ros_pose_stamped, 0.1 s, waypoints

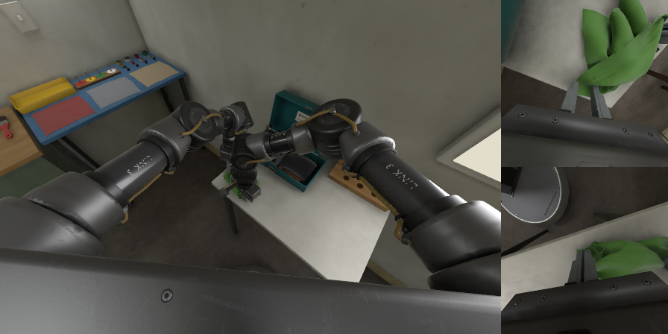R 442 52 15, 1 1 -100, 65 76 2, 2. L 582 134 18, -25 6 -97, -93 25 26, 24. Base. Head 5 55. Camera 120 5 693, 57 5 -82, 9 -100 0
right_pose: {position: {x: 0.4422, y: 0.0519, z: 0.0155}, orientation: {x: 0.349, y: 0.937, z: 0.009, w: 0.002}}
right_gripper: {position: 0.0023}
left_pose: {position: {x: 0.5822, y: 0.1335, z: 0.0178}, orientation: {x: 0.603, y: -0.787, z: -0.099, w: 0.083}}
left_gripper: {position: 0.0239}
base: {forward: 0.0000, left: 0.0000, turn_left: 0.000}
head: {pan: 0.086, tilt: 0.959}

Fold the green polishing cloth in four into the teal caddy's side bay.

right_pose: {position: {x: 0.4412, y: 0.0505, z: 0.0114}, orientation: {x: 0.348, y: 0.937, z: 0.005, w: -0.002}}
right_gripper: {position: 0.0029}
left_pose: {position: {x: 0.5802, y: 0.1352, z: 0.0123}, orientation: {x: 0.606, y: -0.793, z: -0.045, w: 0.043}}
left_gripper: {position: 0.0243}
head: {pan: 0.102, tilt: 0.959}
